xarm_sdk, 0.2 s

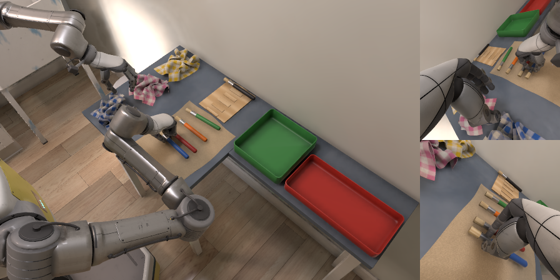R 560 -28 21, 0 -3 -100, 100 -4 0, 2, tips 17 38 134, 17 64 135, 7 49 67, -11 47 60. L 544 159 153, -5 -10 -99, -86 50 0, 44, tips 14 -21 134, 25 -81 136, 6 -81 136, -11 -81 131. Base. Camera 262 -660 968, 35 44 -83, 72 -69 -7
right.set_servo_cartesian([560.4, -27.9, 21.3, -180.0, 1.8, 87.9])
right.set_gripper_position(18)
right.move_thumb(16.5, 38.1, 133.8)
right.move_index(16.9, 64.1, 135.3)
right.move_middle(7.3, 48.9, 67.4)
right.move_ring(-10.7, 47.0, 60.3)
left.set_servo_cartesian([544.0, 158.7, 152.8, -179.9, -6.3, -120.1])
left.set_gripper_position(359)
left.move_thumb(13.7, -20.8, 134.0)
left.move_index(24.6, -80.8, 135.7)
left.move_middle(6.1, -80.8, 135.5)
left.move_ring(-11.0, -81.2, 131.2)
base.move(0.0, 0.0, 0.0)

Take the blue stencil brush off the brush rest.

right.set_servo_cartesian([561.0, -27.9, 19.6, -180.0, 1.8, 87.9])
right.set_gripper_position(0)
right.move_thumb(18.0, 56.8, 127.3)
right.move_index(20.2, 44.7, 127.7)
right.move_middle(7.3, 48.9, 67.3)
right.move_ring(-10.7, 46.3, 60.4)
left.set_servo_cartesian([544.0, 158.8, 152.9, -179.9, -6.3, -120.1])
left.set_gripper_position(361)
left.move_thumb(13.9, -20.4, 134.1)
left.move_index(24.6, -81.0, 135.7)
left.move_middle(6.1, -80.9, 135.6)
left.move_ring(-11.0, -81.1, 131.2)
base.move(-0.1, 0.1, 0.0)
